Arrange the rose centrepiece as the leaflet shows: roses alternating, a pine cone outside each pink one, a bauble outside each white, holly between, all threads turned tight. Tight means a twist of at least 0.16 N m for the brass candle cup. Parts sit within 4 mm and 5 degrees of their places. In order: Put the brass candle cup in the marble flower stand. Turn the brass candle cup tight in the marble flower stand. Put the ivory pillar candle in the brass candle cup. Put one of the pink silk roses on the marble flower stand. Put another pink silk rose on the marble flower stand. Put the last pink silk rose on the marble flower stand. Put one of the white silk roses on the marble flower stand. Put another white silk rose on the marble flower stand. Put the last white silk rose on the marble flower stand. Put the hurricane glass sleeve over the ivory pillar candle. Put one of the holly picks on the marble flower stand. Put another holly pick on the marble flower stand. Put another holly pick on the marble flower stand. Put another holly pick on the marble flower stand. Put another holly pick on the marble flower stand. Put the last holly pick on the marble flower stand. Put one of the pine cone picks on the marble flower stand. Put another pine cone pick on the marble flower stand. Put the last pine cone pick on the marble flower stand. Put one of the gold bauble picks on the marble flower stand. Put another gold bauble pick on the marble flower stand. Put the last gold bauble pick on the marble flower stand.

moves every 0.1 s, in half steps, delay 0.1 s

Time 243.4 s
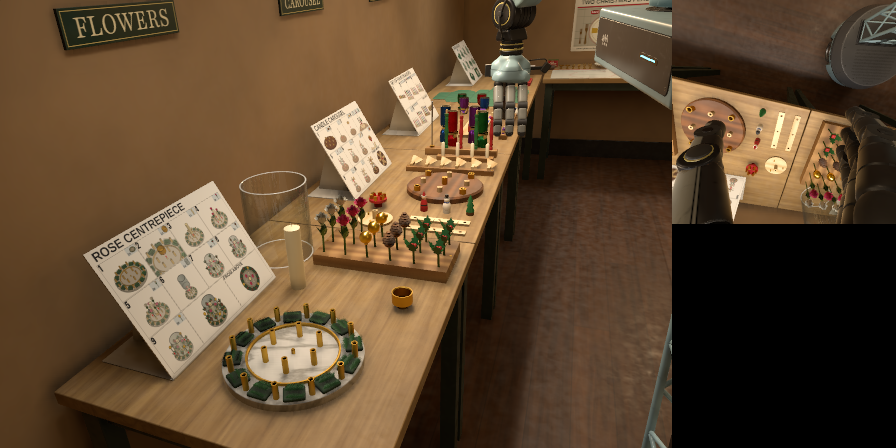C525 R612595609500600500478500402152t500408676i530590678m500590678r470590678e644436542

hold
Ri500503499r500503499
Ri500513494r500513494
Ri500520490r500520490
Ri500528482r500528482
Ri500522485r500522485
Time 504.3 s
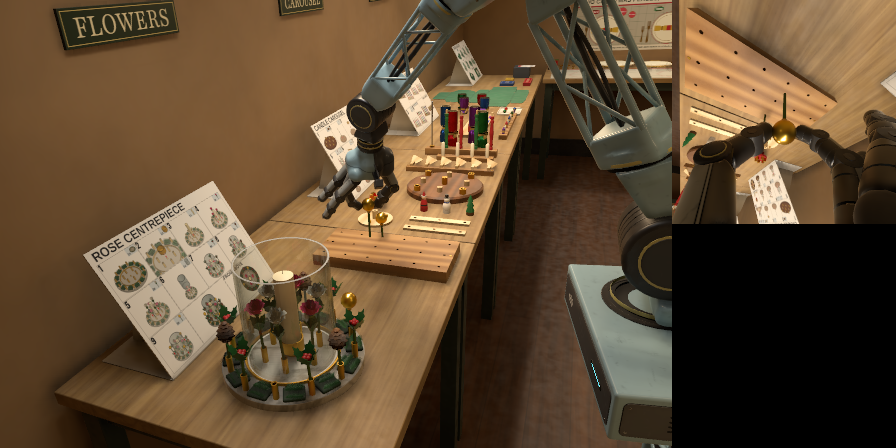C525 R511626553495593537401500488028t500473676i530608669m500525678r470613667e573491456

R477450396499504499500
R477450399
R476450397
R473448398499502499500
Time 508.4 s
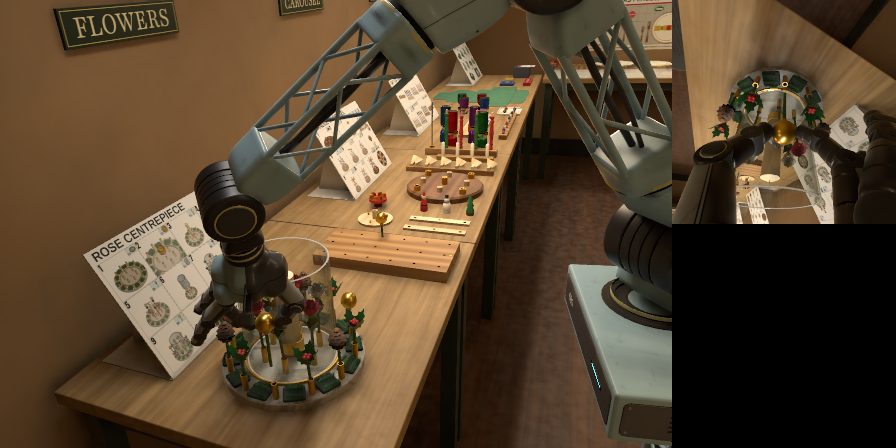C525 R461629433500593538400500500028t500473676i530609669m500525678r470613667e556499411

R500534497508500500500
R500528500506500500500
R500524500
R501520501
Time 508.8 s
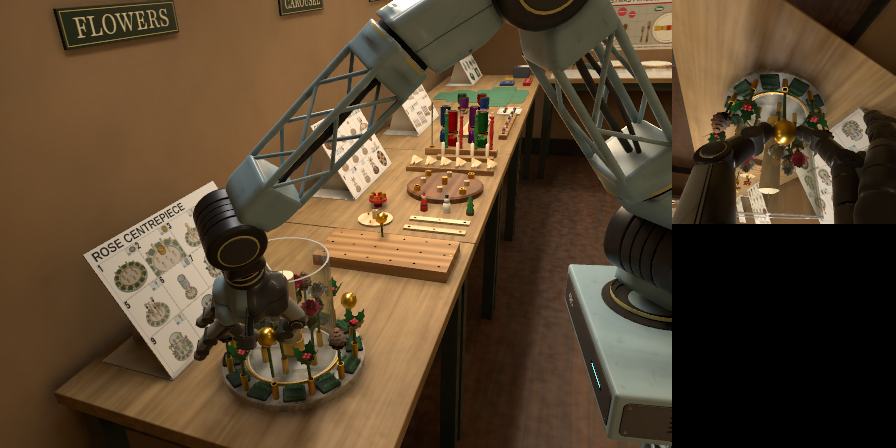C525 R461636433500591542400500500028t500473676i530609669m500525678r470613667e552502407

R502518504
R500520503
R500524500
R499530499
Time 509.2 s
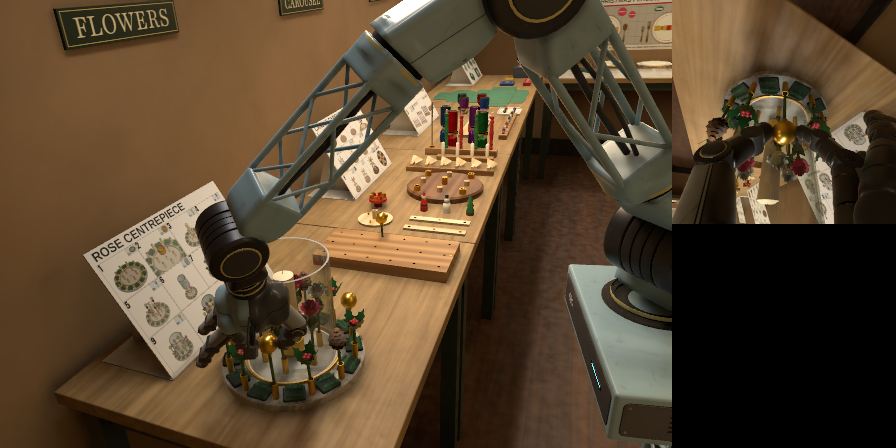C525 R461640433500591542400500500028t500473676i530609669m500525678r470613667e551504406

R500532500
R500528500
R500518500
R500510500
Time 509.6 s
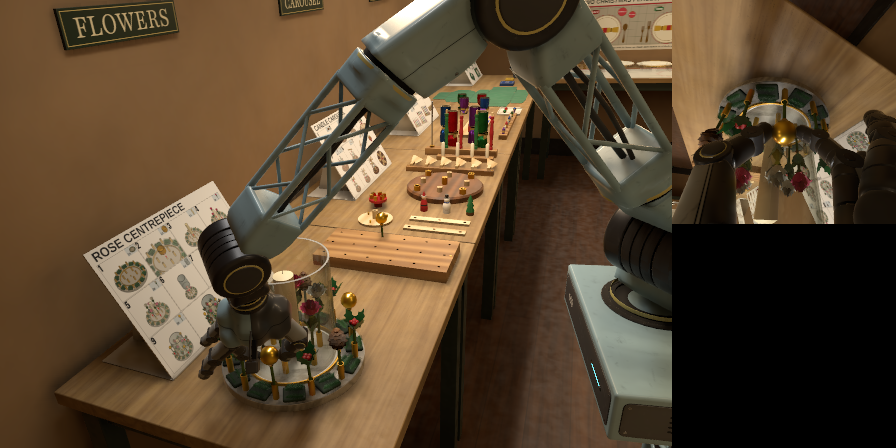C525 R461646433500591542400500500028t500473676i530609669m500525678r470613667e547506405

R500504500
hold
hold
R500500500t500503499i500499500m500495499
R500498500t500501500i500499500m500498500r500501500
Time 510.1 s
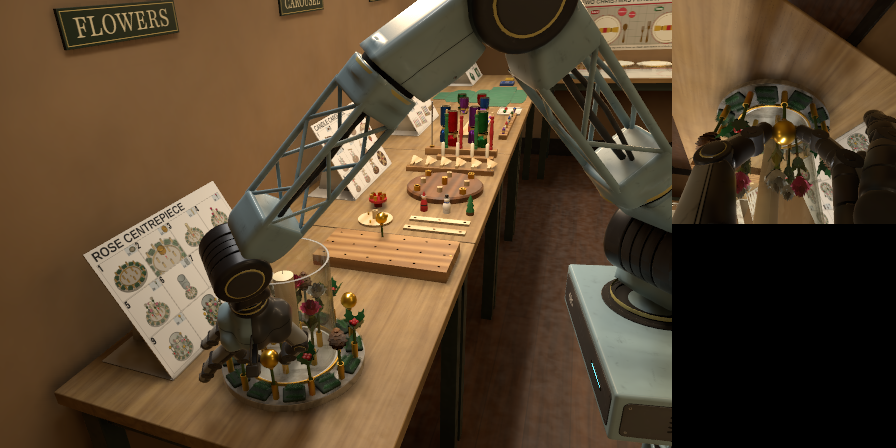C525 R461647433500591542400500500028t500473676i530608669m500525678r470613667e547507405

Rt500499500i500501500m500501500
Ri500501500
Rt500499500m500501500r500500501
R501498501t500499500r500498502
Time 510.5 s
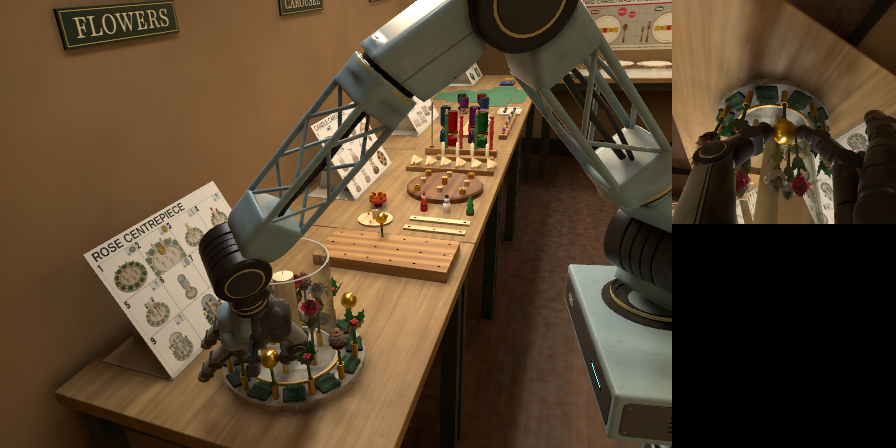C525 R461647433500591542400500500031t500472676i530609669m500526679r470613666e547507405

R501484501494500500500t500496500m500503500r500499501
R500462503489500500500t500493500i500505496m500506500r500504497
R500432503489502500500i500510493r500507494
R502410504494504500500i500513491r500510492
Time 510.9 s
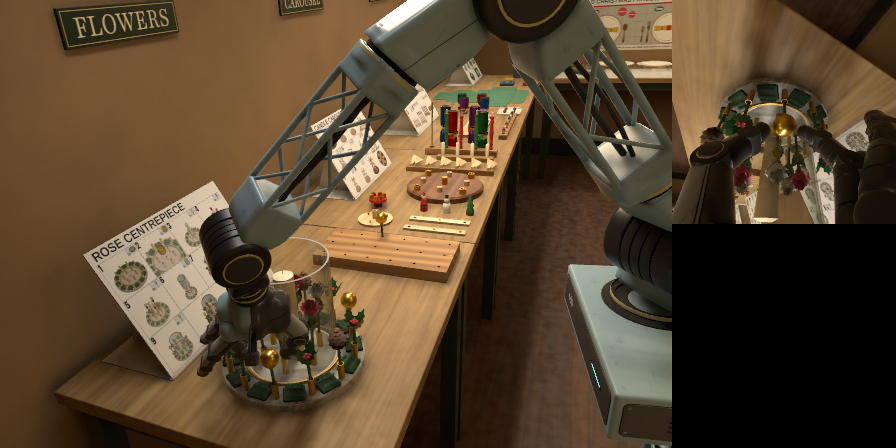C525 R461642433500592538400500500039t500468677i530610668m500530679r470614666e549504408

R502396504500510500500t500498499i500511492m500502499r500509492
R503390511500514500500i500506495r500509492
R505390524500520500500i500503497r500505496
R508394538500524497500r500505496
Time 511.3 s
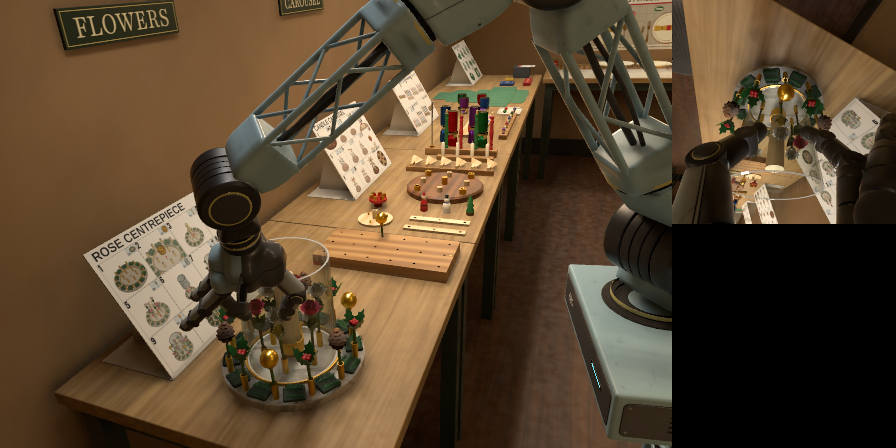C525 R461621434502593537400499506044t500465676i530623659m500533678r470620662e558497412

R512408560501530499500
R515424577501536499500
R521448594501540499500r500502498
R521468605500540497500
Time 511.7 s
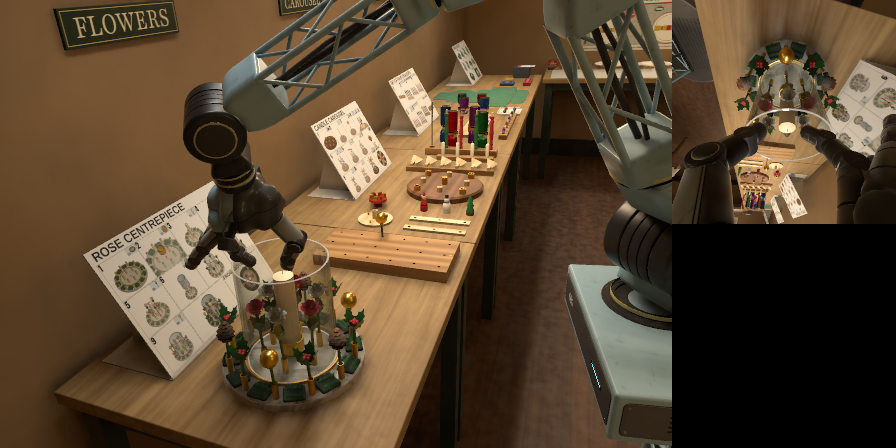C525 R465602449511593535405499531045t500465676i530624657m500533678r470623659e564493418

R523494613500540497500
R525506614500540500500r500503497
R524520611500538500500
R524524608500538500500
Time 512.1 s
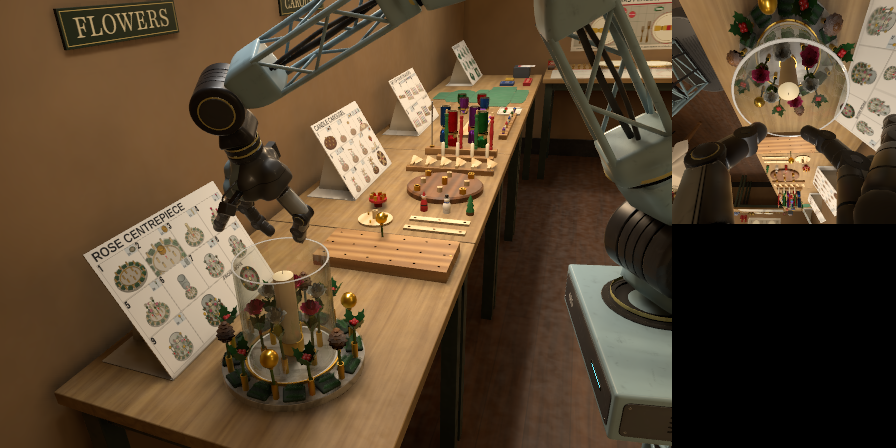C525 R470603471521593530417500556045t500465676i530624657m500533678r470622659e560495425

R526530610501538499500
R527530608501540499500
R530530608501540501500
R531532607501538501500
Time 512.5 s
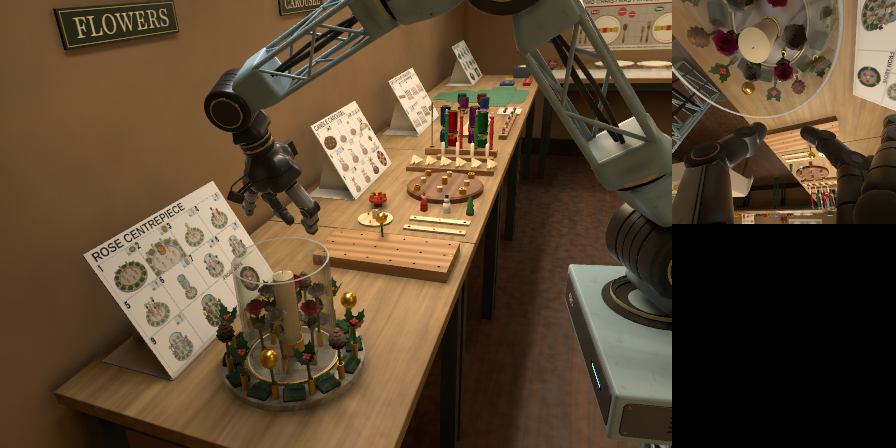C525 R475609493529593523436501577045t500465676i530624657m500533678r470622659e552499433

R536532605500538500500
R536532605500538500500e463530542
R538534605500540500500
R541532602501538501500
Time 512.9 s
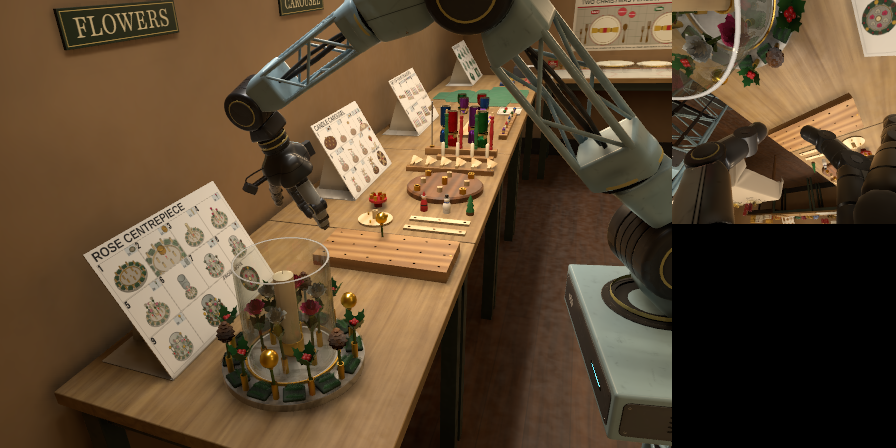C525 R482615514534593515459501591045t500465676i530624657m500533678r470622659e545505442

R541532602501538501500
R544532602501538501500
R545532601500540500500
R550534599500540500500
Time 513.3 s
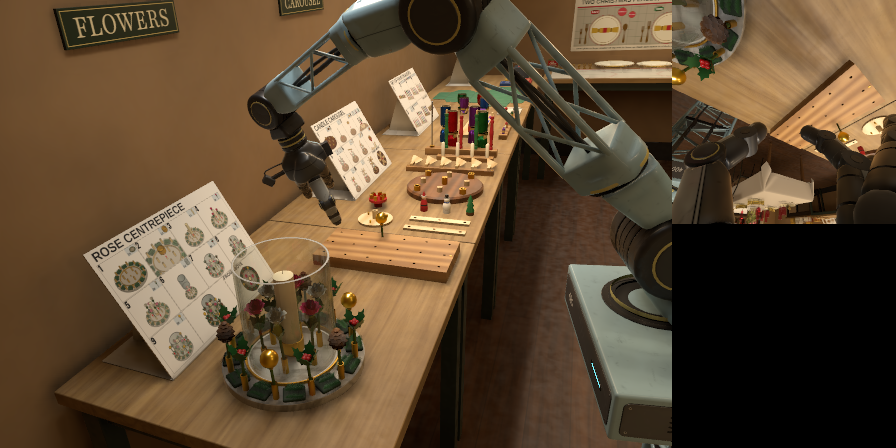C525 R491622534537593505485500599045t500465676i530624657m500533678r470622659e539512454

R552534599500538500500
R552534599501538501500
R554532597501538501500
R555532596501538501500
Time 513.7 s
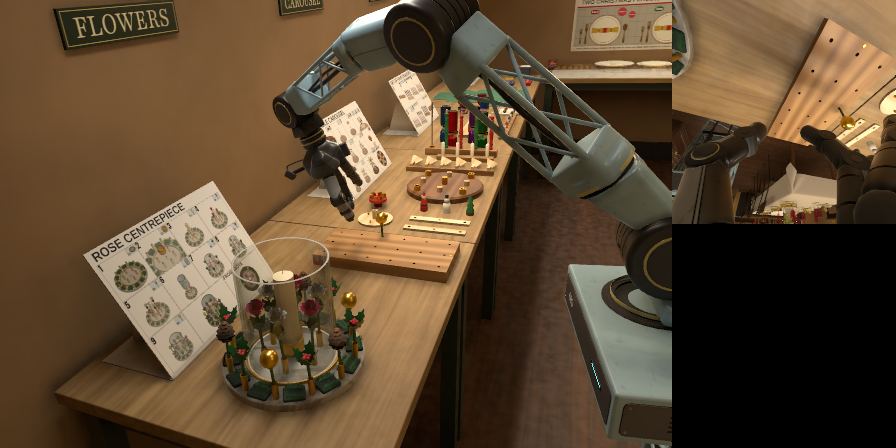C525 R501629554537593495512500599045t500465676i530624657m500533678r470622659e536520469

R555534596500534500500
R555536596500530500500
R555538593500524500500
R554540592501518501500
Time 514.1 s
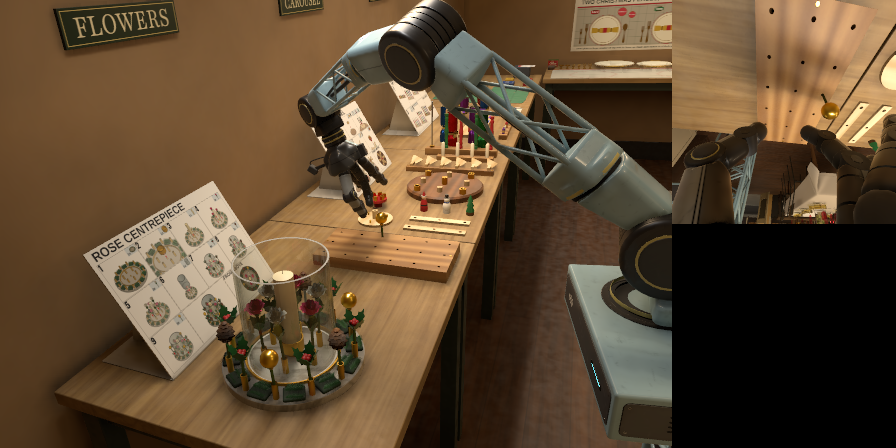C525 R512636573535593487534501594045t500465676i530624657m500533678r470622659e536530486

R549546585501512501500
R543552574501508501500
R528552546
R513546521
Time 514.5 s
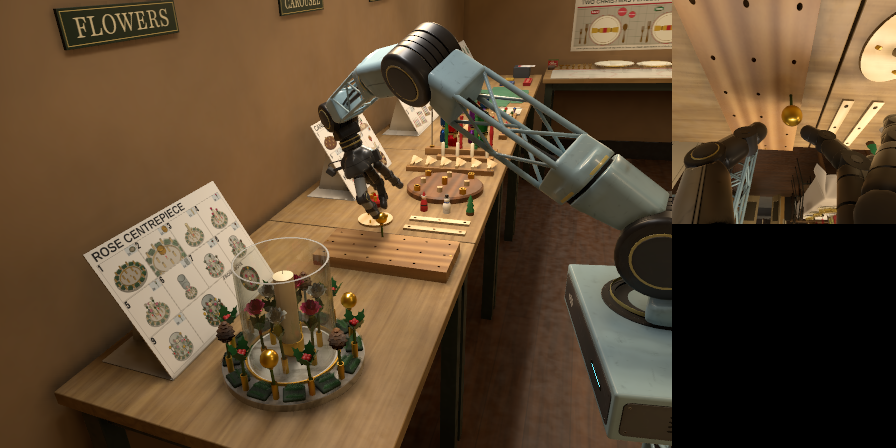C525 R521646588534593484540501592045t500465676i530624657m500533678r470622659e538540498

R502534504
R501524501
R500514500
R499508499
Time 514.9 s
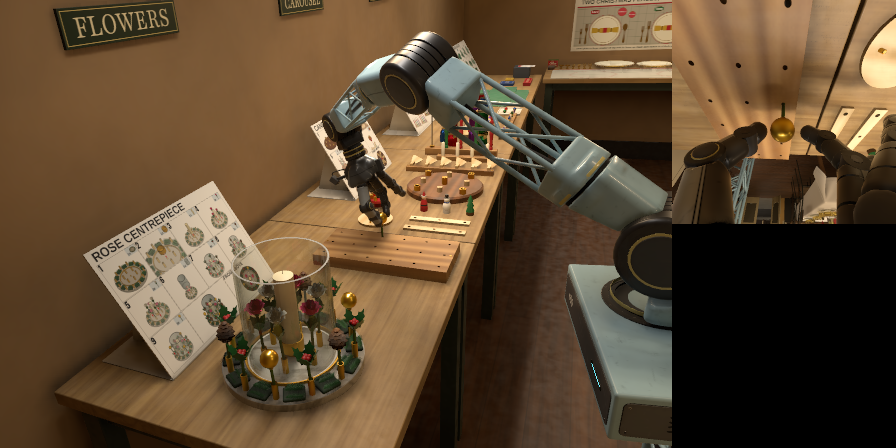C525 R521651589534593485540501592045t500465676i530624657m500533678r470622659e537542500

hold
hold
hold
R499498499t500503500m500497500r500502498
R497498497t500504500m500496500
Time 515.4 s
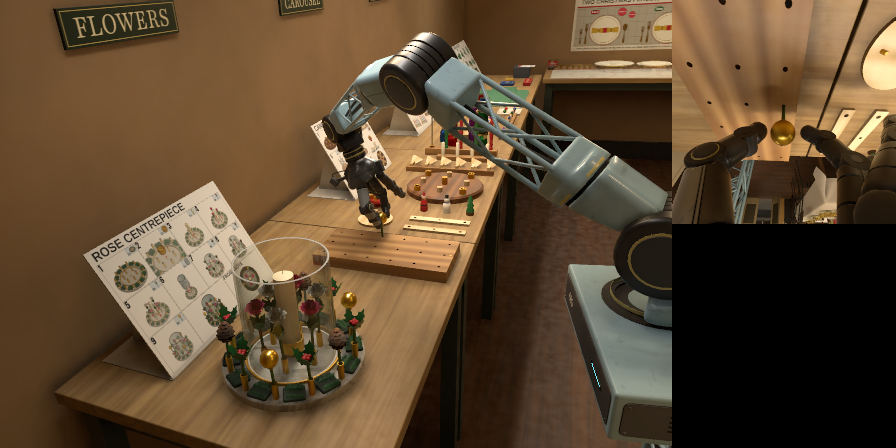C525 R521652588534593485540500592044t500465676i530624657m500533678r470622659e537542500

Rt500504500m500496500
Rt500504500m500496500r500503497
Rt500504500m500496500
Rt500504500m500496500
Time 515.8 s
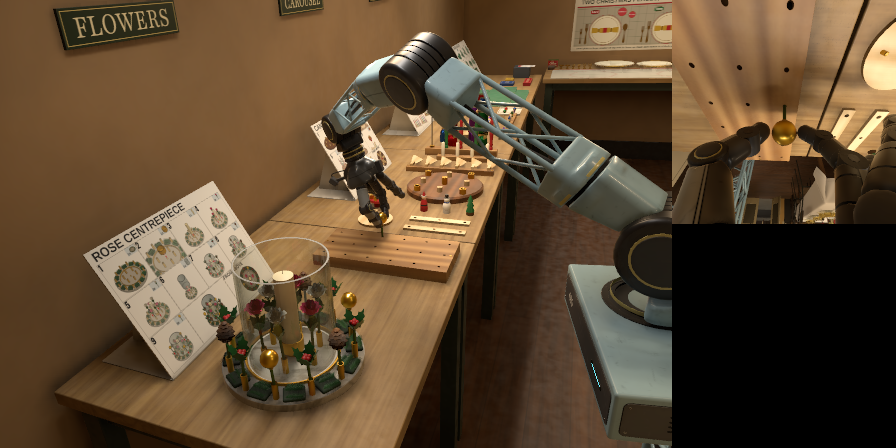C525 R521652588534593485540500592036t500469676i530624657m500528678r470621660e536542499

Rt500504500m500496500
Rt500504500m500496500
Rt500501500m500498500
Rt500502499i500495504m500495498r500501499
Ri500493506r500498501
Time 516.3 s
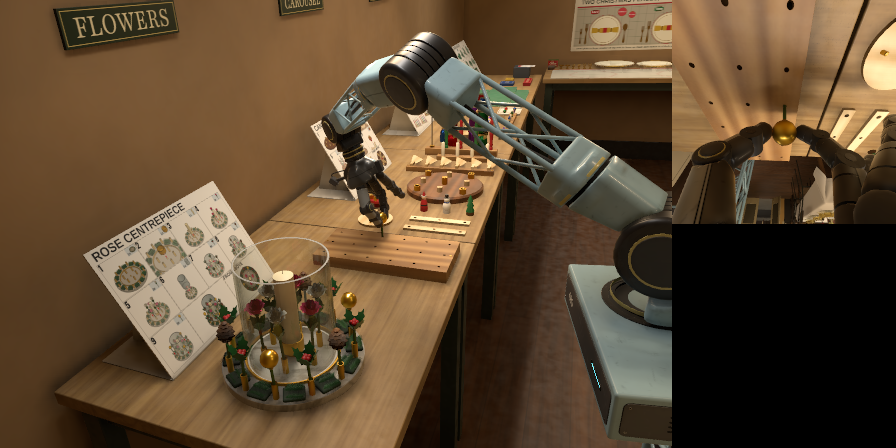C525 R520652588534593485540500592030t500472676i530624658m500525678r470621661e536542499

R500498500t500504499i500492506m500494498r500497503
R500484500i500492506r500498502
R500466500i500492506m500496499
R501446499i500494504r500499501
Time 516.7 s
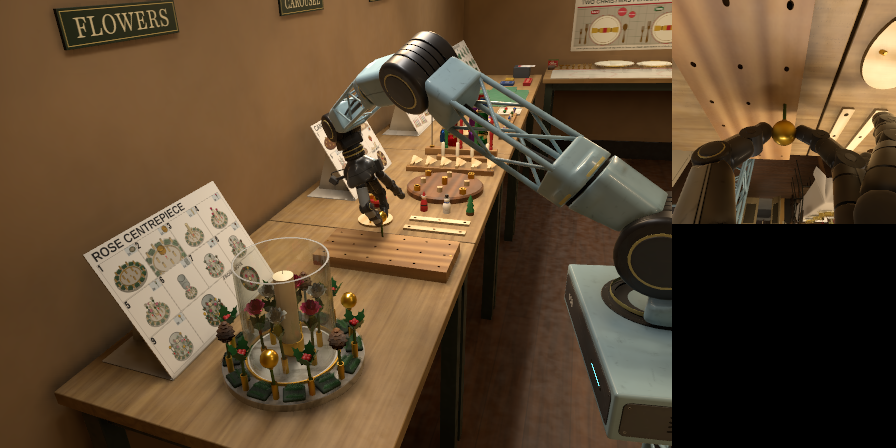C525 R520650588534593485540500592029t500472676i530615664m500525677r470617664e537542499

R497438494i500494504
R484442479
R468454458
R449462435
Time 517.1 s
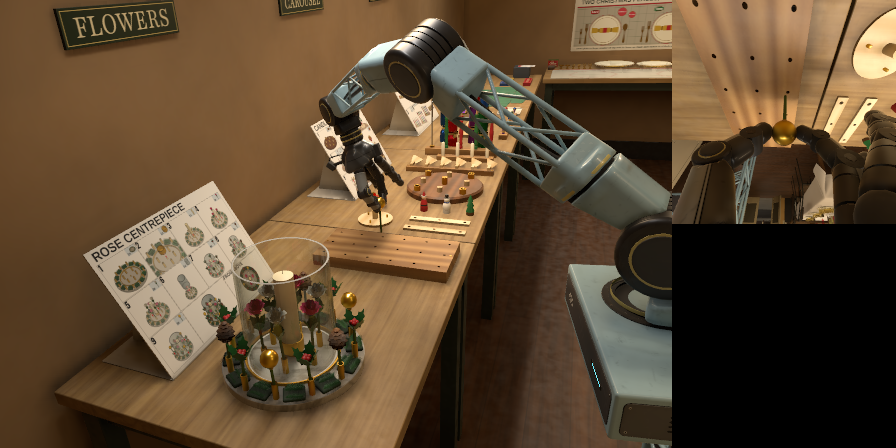C525 R518638584533593485540500592029t500473676i530609669m500525677r470615665e538535494

R438464423500502497500
R434466416
R432470414499504499500e480480440
R432472414e483482442
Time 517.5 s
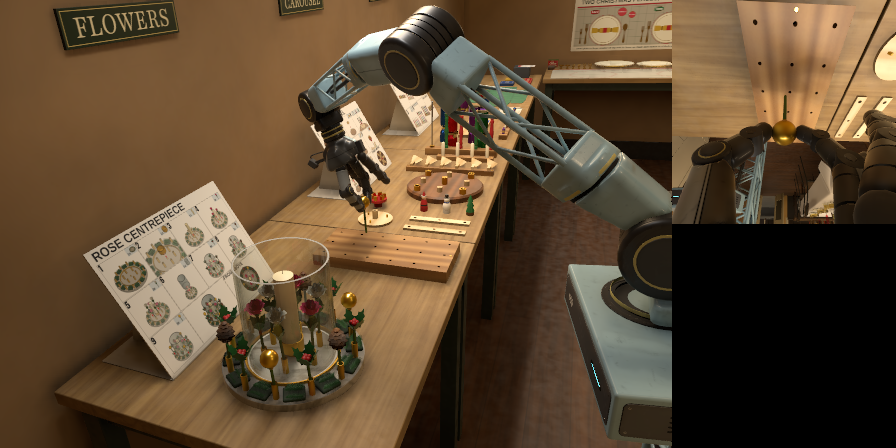C525 R505631568534593485541500591029t500473676i530608669m500525677r470615665e535529483

R432472414499504501500e486484445
R432474414e489486448
R432474414500504500500e487488452
R430474414499504499500e487490455
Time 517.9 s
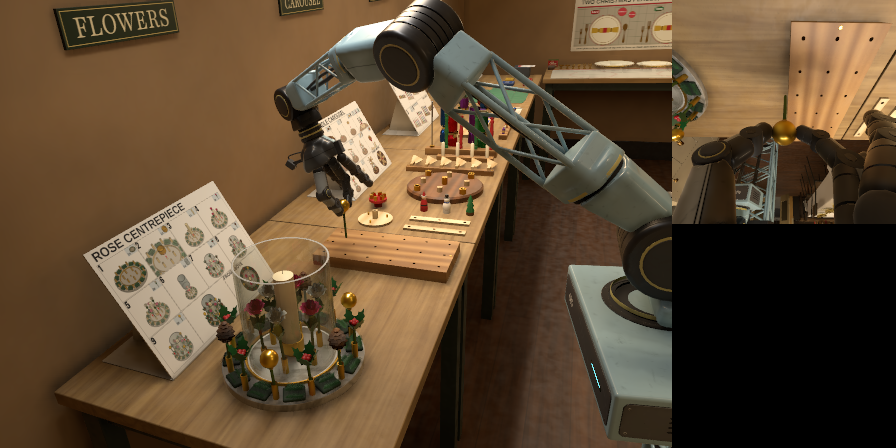C525 R491626551533593485543500590029t500473676i530608669m500525677r470615665e532526471

R432474414e487492455
R434476416500504500500
R432478414
R431478413499504501500
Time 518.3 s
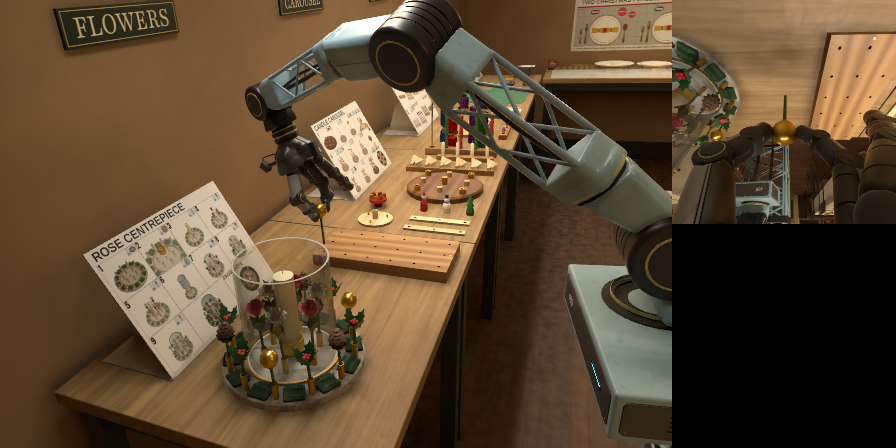C525 R478620533533593484545499589029t500473676i530608669m500525677r470615665e530525462

R431480413
R431482413497504500500
R431486413
R431490413500504500500
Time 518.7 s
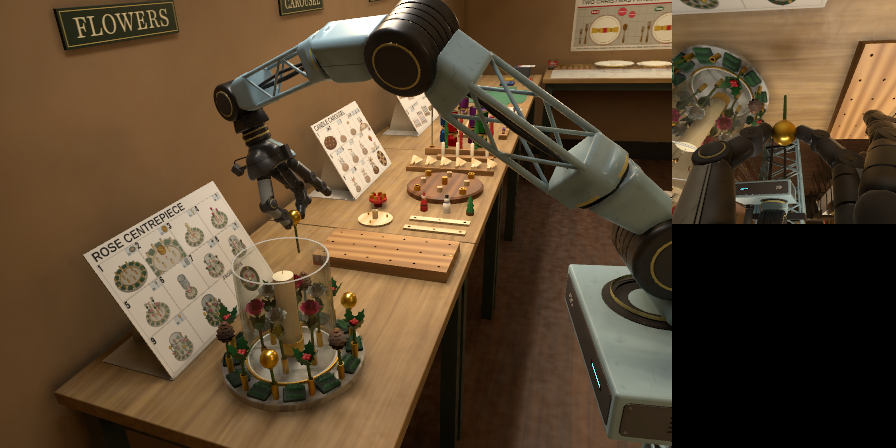C525 R464617516533593483547500588029t500473676i530608669m500525677r470615665e527526455

R431492413500504500500
R431498410
R432508414499502501500
R437524418499502501500
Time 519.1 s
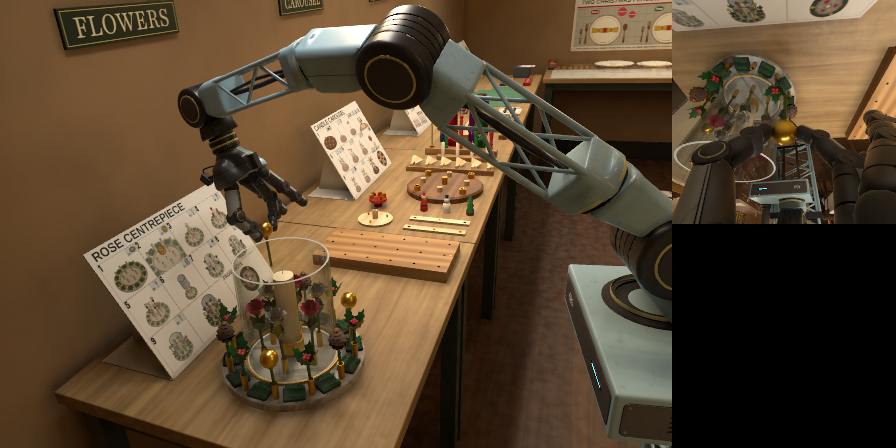C525 R450616498533593482549499587029t500473676i530608669m500525677r470615665e522529448

R444538431
R460546452
R479546475
R494534492499502501500
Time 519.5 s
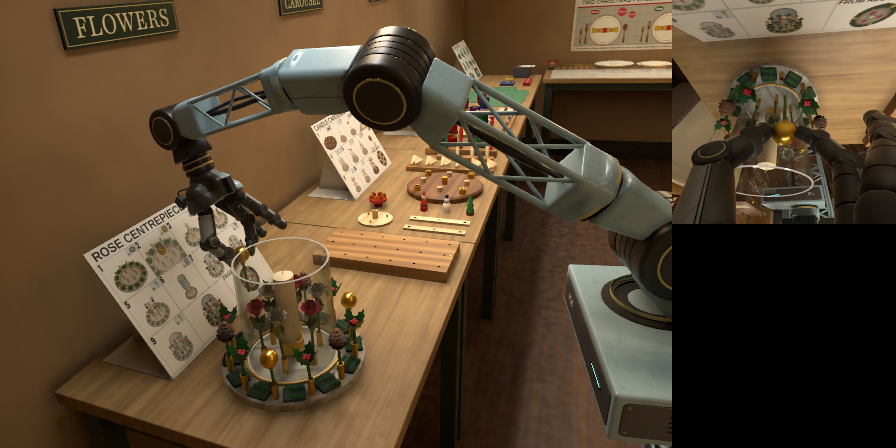C525 R442624488533593482549500587029t500473676i530608669m500525677r470615665e518535445

R499522499
R500512500
R500506500
hold
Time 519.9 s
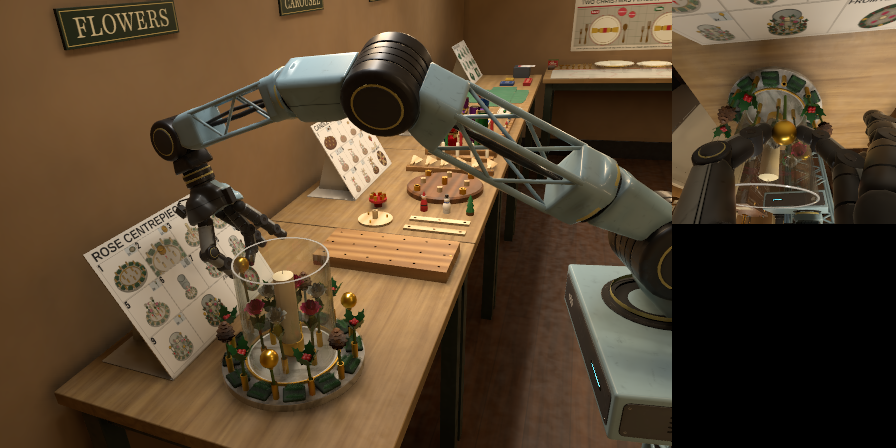C525 R441628487532593481550500587029t500473676i530608669m500525677r470615665e517536445

R500500500
hold
hold
hold
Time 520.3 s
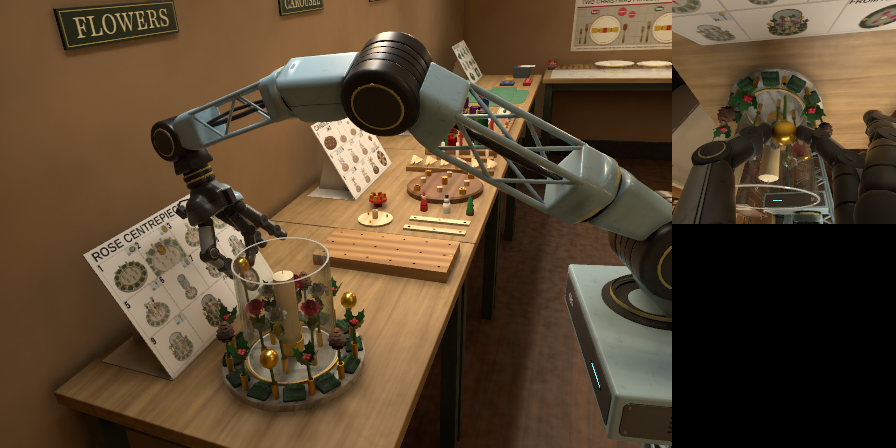C525 R441628487532593481550500587029t500473676i530608669m500525677r470615665e517536445

R497514500
R497528500
R497538500499500501500
R499534499e491514495
R500528500
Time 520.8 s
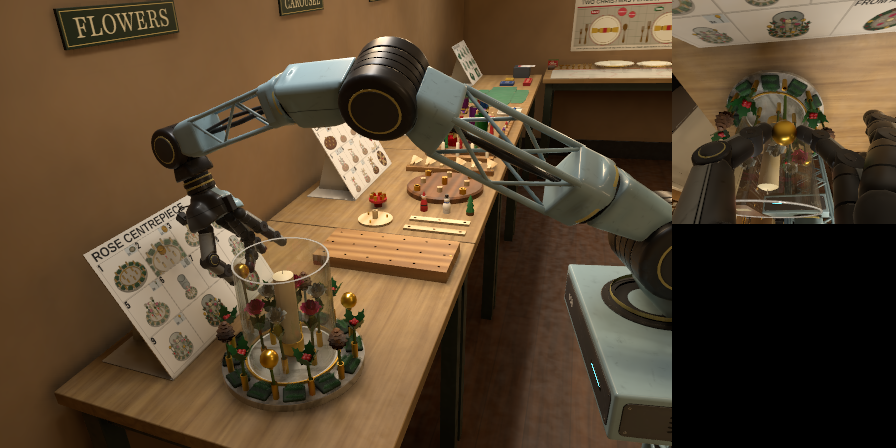C525 R441633487532593481550501587029t500473676i530608669m500525677r470615665e516538445

R500524500
R501518499
R506516497
R503520497
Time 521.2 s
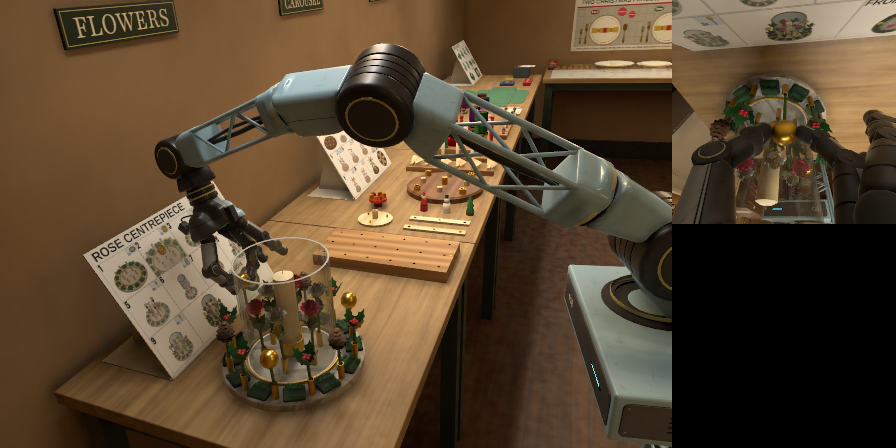C525 R441638487531593481550501587029t500473676i530608669m500525677r470615665e515540444

R500526500
R499530501
R500532500
R500526500
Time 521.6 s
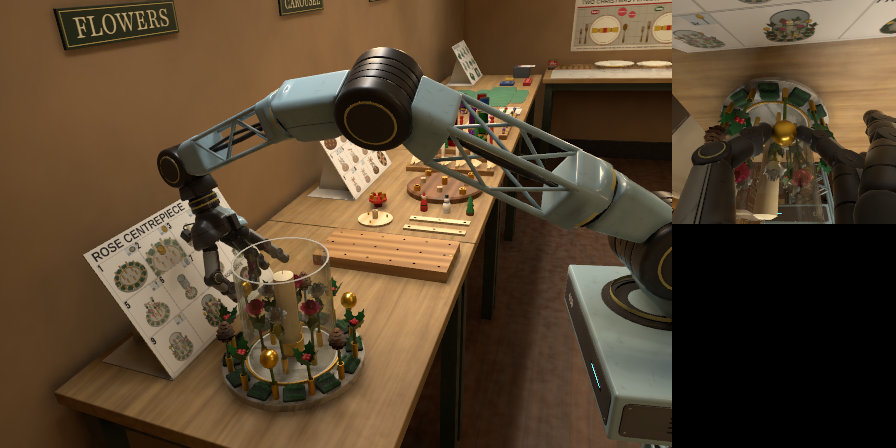C525 R441643487531593481550501587029t500473676i530608669m500525677r470615665e514542444

R501520501
R500510500
hold
R500500500
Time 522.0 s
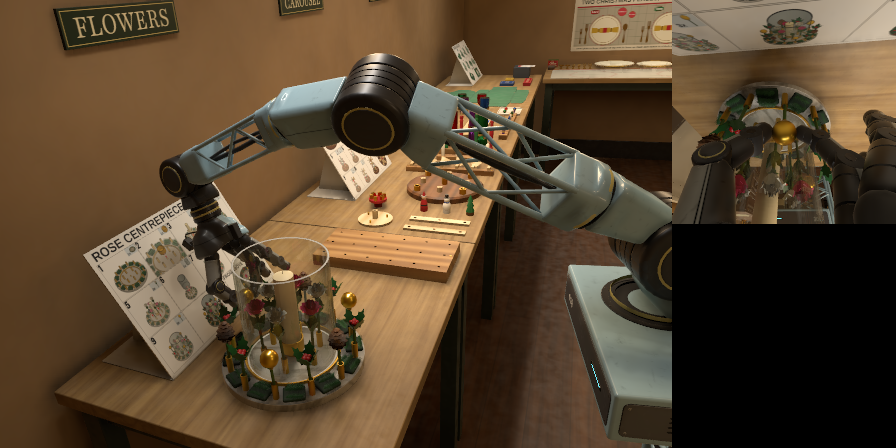C525 R441647487531593481550501587029t500473676i530608669m500525677r470615665e513544444

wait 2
R500498500t500502500m500498500
Rt500499500m500499500
R500498500m500501500
Rt500499500
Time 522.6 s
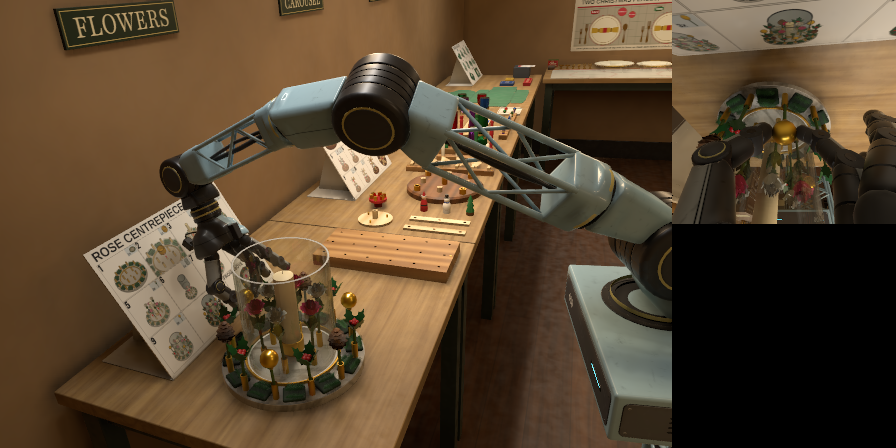C525 R441647487531593481550501587031t500472676i530608669m500526678r470615665e513543444

Rt500499500m500501500
R500496500t500499500m500501500
R500486500501500499500t500495500i500501499m500505500
R500468500t500495500i500508494m500506500r500505496
R496444502t500495500i500512492r500507494
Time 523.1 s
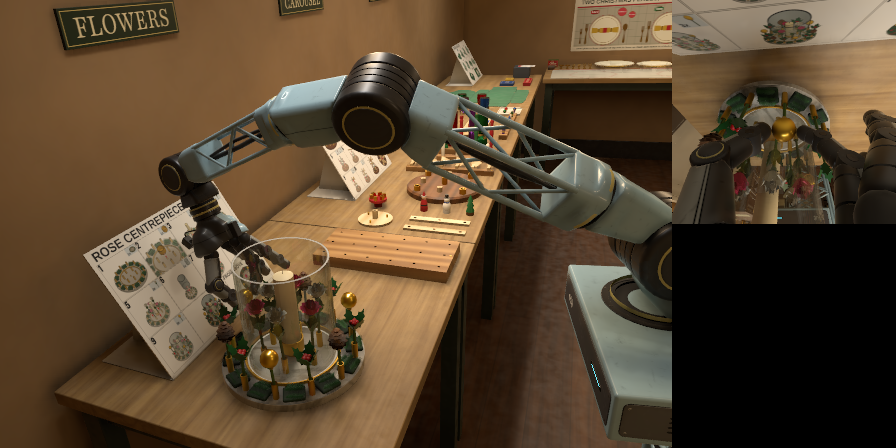C525 R441645487532593481550500587036t500469676i530608669m500529678r470616665e513543444

R492422506i500513491
R483410512i500509493r500505495
R475404515r500505496
R469406518i500503497
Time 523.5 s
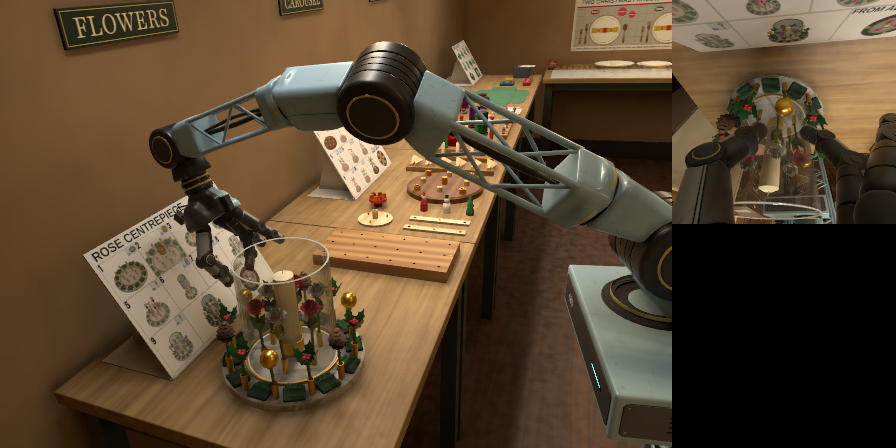C525 R438627488531593482550500587044t500465676i530622659m500532678r470620661e516540446

R471414519i500502498r500503497
R474436516r500505496
R481458512499500499500
R486484509
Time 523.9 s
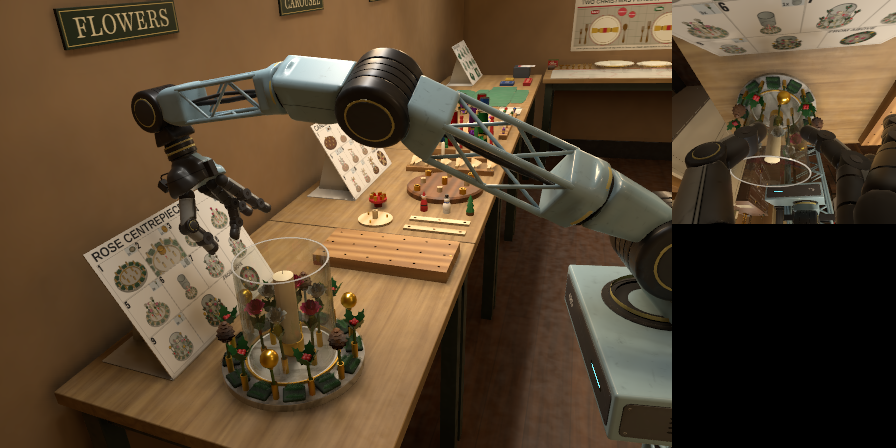C525 R433613491532593482550500587044t500465676i530624657m500532678r470622659e514544453

R492498506
R497506503r500502498
R500506500
R500504500
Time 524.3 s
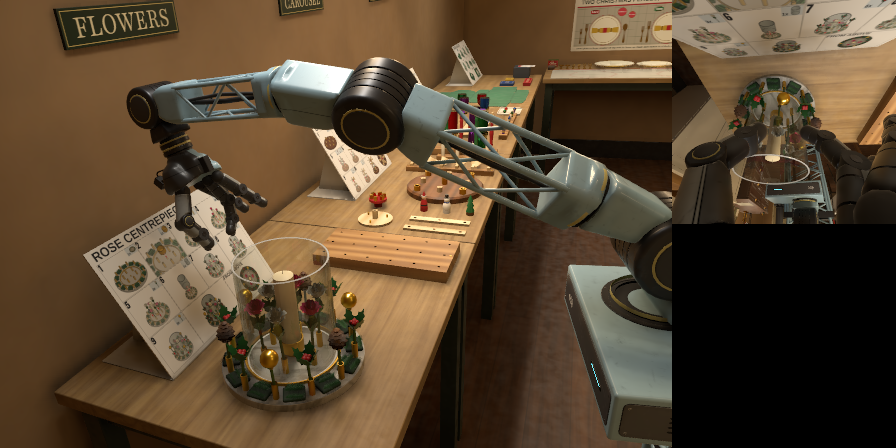C525 R431613492532593481550500587044t500465676i530624657m500532678r470624658e513546454

hold
hold
hold
hold
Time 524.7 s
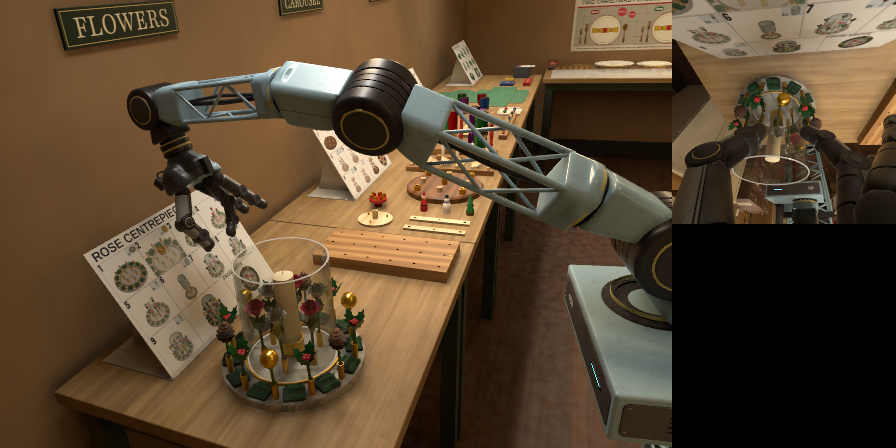C525 R431613492532593481550500587044t500465676i530624657m500532678r470623659e513547455

hold
hold
hold
hold
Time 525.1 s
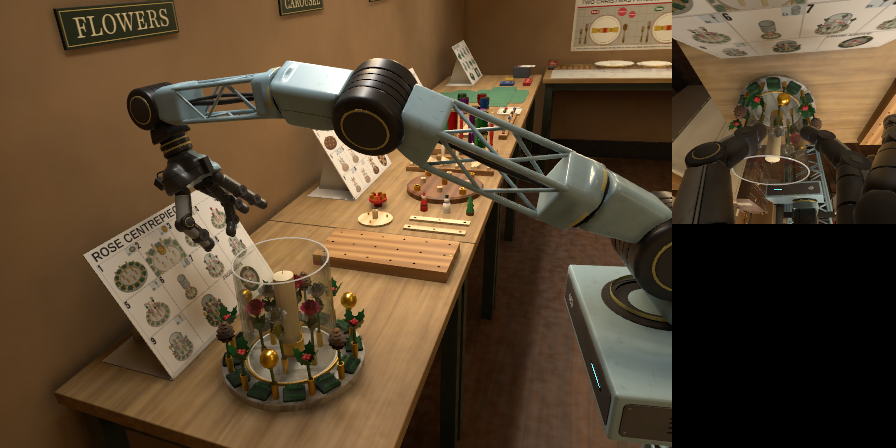C525 R431613492532593481550500587044t500465676i530624657m500532678r470623659e513547455

hold
hold
hold
hold
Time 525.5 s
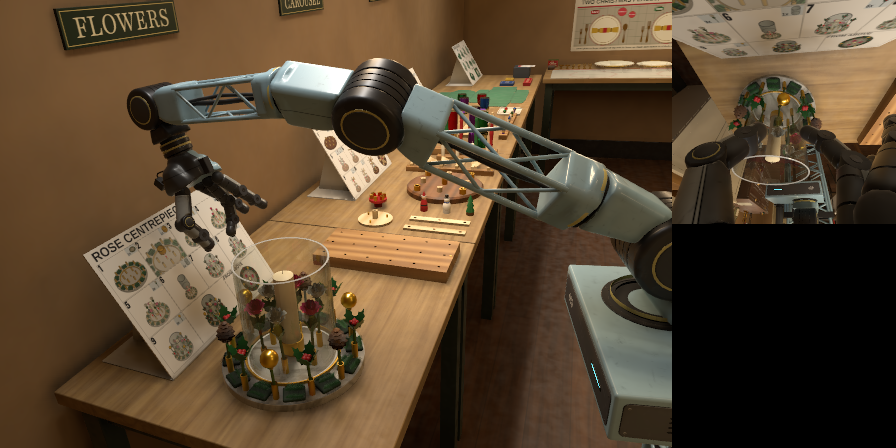C525 R431613492532593481550500587044t500465676i530624657m500532678r470623659e513547455

done
